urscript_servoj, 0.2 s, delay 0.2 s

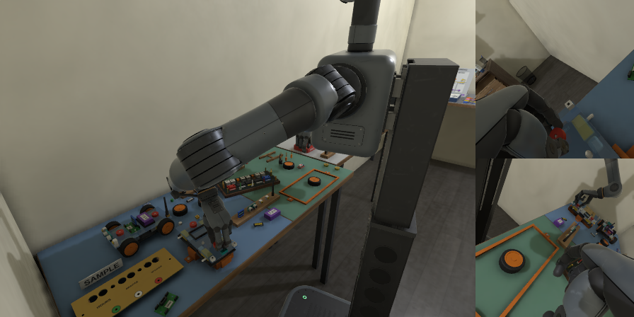R joints -41 54 19 127 93 -79 -80, 267 -368 122, 0 1 -100, 12 99 0, 31, tips 17 14 109, 27 79 110, 6 44 75, -13 40 67. L joints 42 70 -74 96 -99 94 14, 339 313 67, 1 0 -100, 92 -40 1, 13, tips 20 -33 123, 25 -64 124, 6 -61 124, -14 -43 57. Torso joints 787. Base. Camera -37 802 632, 46 -78 -42, -87 -49 -4
servoj([-0.7200, 0.9350, 0.3348, 2.2219, 1.6303, -1.3752, -1.3955]) # right
rq_move(172) # right
set_thumb([0.017, 0.014, 0.109]) # right
set_index([0.027, 0.079, 0.110]) # right
set_middle([0.006, 0.044, 0.075]) # right
set_ring([-0.013, 0.040, 0.067]) # right
servoj([0.7245, 1.2132, -1.2975, 1.6837, -1.7256, 1.6392, 0.2407]) # left
rq_move(219) # left
set_thumb([0.020, -0.033, 0.123]) # left
set_index([0.025, -0.064, 0.124]) # left
set_middle([0.006, -0.061, 0.124]) # left
set_ring([-0.014, -0.043, 0.057]) # left
set_torso([0.787])
set_base([0.000, 0.000, 0.0000])

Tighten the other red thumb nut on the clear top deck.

set_thumb([0.017, 0.013, 0.109]) # right
set_index([0.027, 0.079, 0.111]) # right
servoj([0.7730, 1.2078, -1.3603, 1.7374, -1.8189, 1.6465, 0.1334]) # left
rq_move(254) # left
set_thumb([0.021, -0.080, 0.093]) # left
set_index([0.023, -0.037, 0.112]) # left
set_middle([0.006, -0.039, 0.111]) # left
set_ring([-0.013, -0.043, 0.057]) # left
set_base([0.000, 0.000, 0.0003])
